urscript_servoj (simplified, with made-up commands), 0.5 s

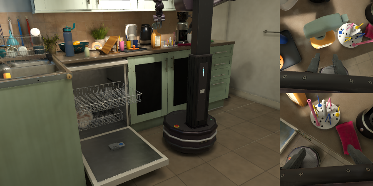R joints 61 79 -91 127 -37 -18 77, 402 -197 1059, 35 36 -86, 72 -70 0, 110. L joints 96 50 -107 127 -63 -25 150, 442 130 1129, 39 -13 -91, -23 -97 4, 32. Torso joints 940. Base. Camera -1645 1081 1219, 89 -31 -33, -34 -94 -3
right: servoj([1.0624, 1.3769, -1.5883, 2.2212, -0.6434, -0.3138, 1.3480])
right: rq_move(0)
left: servoj([1.6737, 0.8722, -1.8752, 2.2184, -1.1057, -0.4369, 2.6095])
left: rq_move(180)
set_torso([0.940])
set_base([0.000, 0.000, 0.0000])

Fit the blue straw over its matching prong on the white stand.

right: servoj([1.0628, 1.3750, -1.5880, 2.2191, -0.6439, -0.3137, 1.3482])
left: servoj([1.7032, 1.1645, -1.8766, 2.1077, -1.1378, -0.2838, 2.4198])
